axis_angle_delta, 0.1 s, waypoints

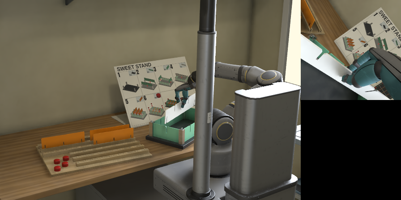R 468 -145 989, 5 3 -100, 95 31 6, 0, tips 12 31 105, 18 41 105, 4 44 104. Base. Camera -1020 942 1597, 81 -50 -30, -53 -85 0

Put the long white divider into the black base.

position: 0.2 -1.4 -0.8; rotation: -0.98 0.00 0.21 0.3; thumb: 0.3 1.2 -0.4; index: -0.1 -0.5 -0.2; middle: 0.0 -0.2 -0.1
base: 0.0 0.0 0.0
